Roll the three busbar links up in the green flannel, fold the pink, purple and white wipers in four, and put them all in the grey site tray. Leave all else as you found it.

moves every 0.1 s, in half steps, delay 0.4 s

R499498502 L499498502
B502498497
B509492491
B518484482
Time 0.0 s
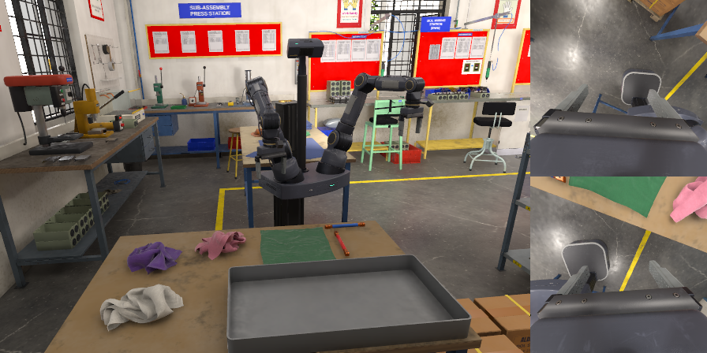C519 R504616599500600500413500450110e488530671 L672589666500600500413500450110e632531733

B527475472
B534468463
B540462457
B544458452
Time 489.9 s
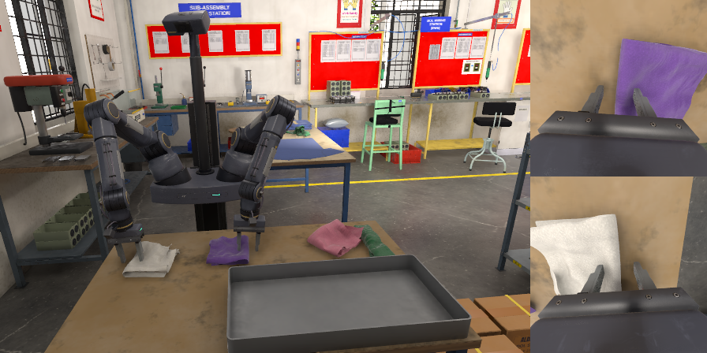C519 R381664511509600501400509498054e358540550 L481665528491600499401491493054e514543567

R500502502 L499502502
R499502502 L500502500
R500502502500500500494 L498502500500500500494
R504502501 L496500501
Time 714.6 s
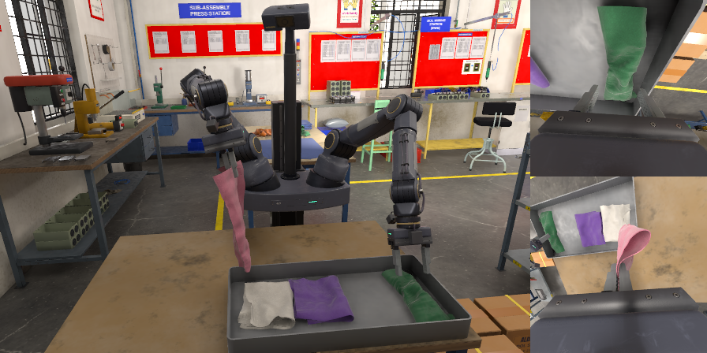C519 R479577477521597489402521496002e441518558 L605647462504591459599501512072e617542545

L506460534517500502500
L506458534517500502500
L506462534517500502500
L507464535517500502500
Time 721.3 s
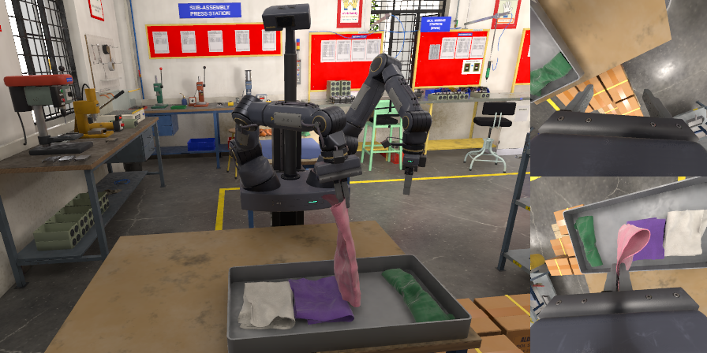C519 R554595462520597489402520495002e488539526 L622608531500600505541495591090e614509595

hold
hold
R494498501
R492498502
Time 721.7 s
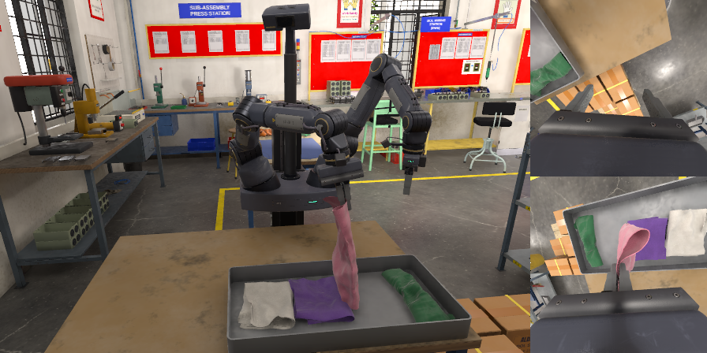C519 R555596463520597489402520495002e489539525 L622608531500600505541495591090e614509595

hold
R496498501
hold
hold
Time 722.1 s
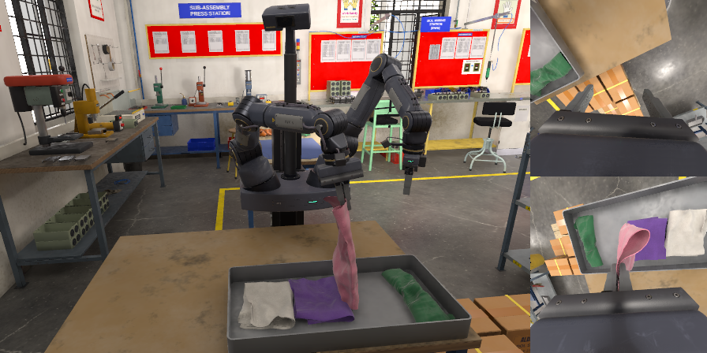C519 R555596462520597489402520495002e488539525 L622608531500600505541495591090e614509595

hold
hold
hold
hold
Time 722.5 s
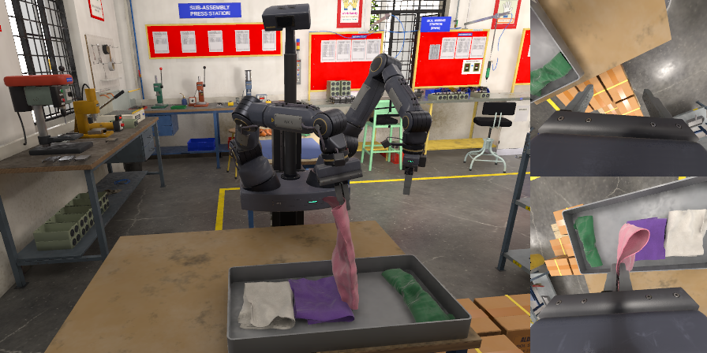C519 R554596462520597489402520495002e488539525 L622608531500600505541495591090e614509595

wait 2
R499506502
R501514504
R501522504
R503526503
R509524502
R515516504
R526512506
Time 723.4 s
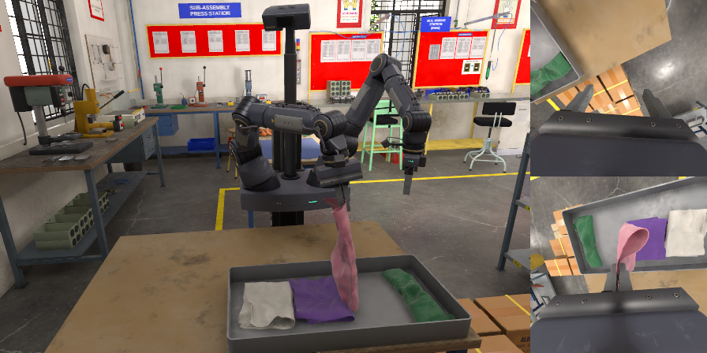C519 R554597462520597489402520495002e488539525 L622608531500600505541495591090e614509595

R532512507500500498500
R534514506
R532514507499500496500
R532516507501500496500
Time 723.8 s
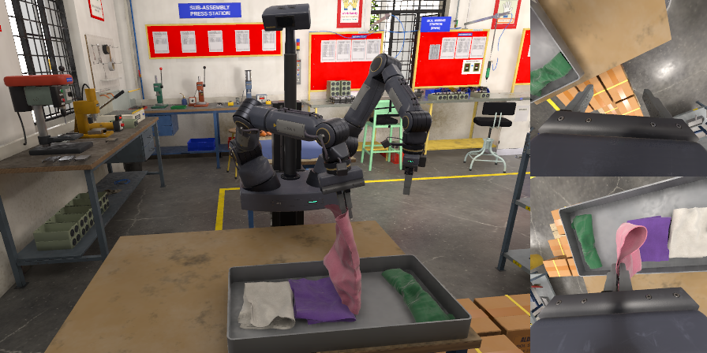C519 R556602462520597489402520495002e489541524 L622608531500600505541495591090e614509595

R534518506501500496500
R536522506501500494500e520528489
R536522506501500494500
R536524506500500492500
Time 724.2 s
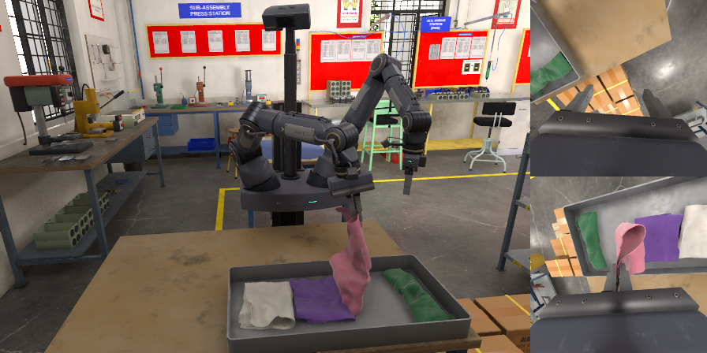C519 R564605463521597489402521495002e494544524 L622608531500600505541495591090e614509595

R539524507500500492500
R539528507500500492500
R541530509500500490500
R541530509502500489500
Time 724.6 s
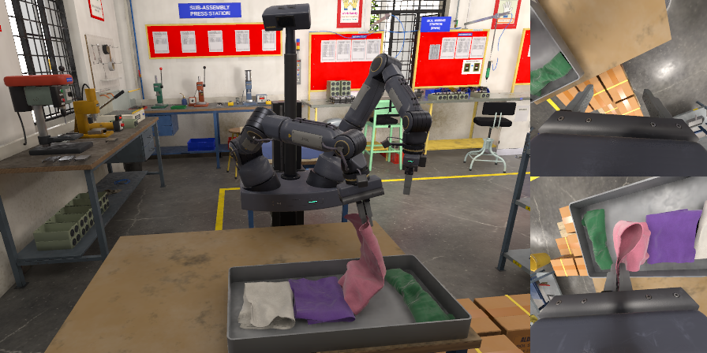C519 R572610464525596490403525496002e498548522 L622608531500600505541496591090e614509595

R541532507502500489500
R541534507502500489500
R543536506499500488500
R541536507501500487500
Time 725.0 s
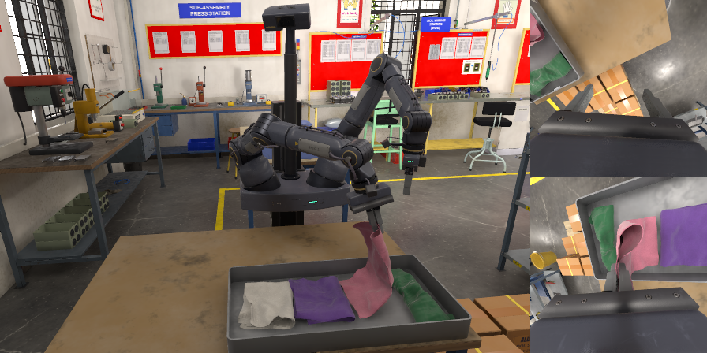C519 R579615465530595490405529496002e502553522 L622608531500600505541495591090e614509595

R539538507501500487500
R536534506501500487500
R532528507499500488500
R528526506500500490500
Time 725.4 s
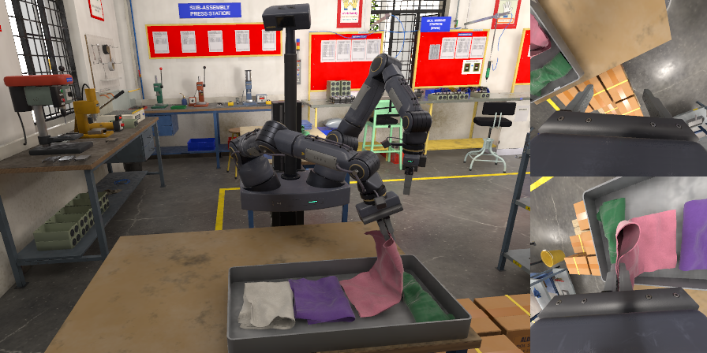C519 R589623466538592491407538496002e507559521 L622608531500600505541495591090e614509595

R526526506502500489500
R521520503
R515516504501500494500
hold
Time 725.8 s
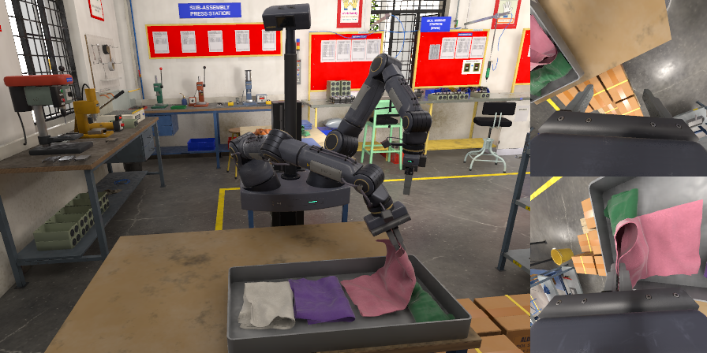C519 R597631467545589492411545496002e510566520 L622608531500600505541495591090e614509595

hold
hold
hold
hold
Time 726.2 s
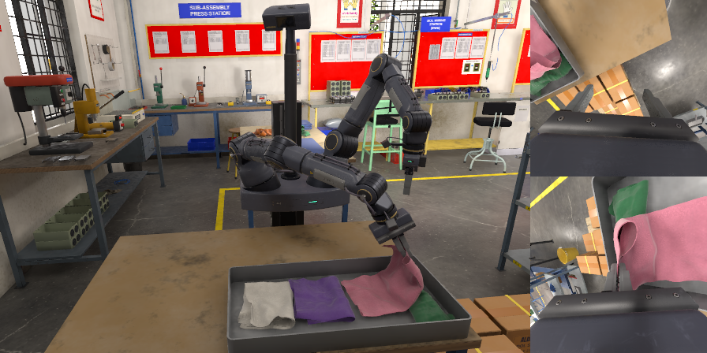C519 R602636467550587493413549497002e513571520 L622608531500600505541495591090e614509595

R499498502
R497500503
R490502502
R481502498500498498500
R470506495501498496500
R459510493501498494500
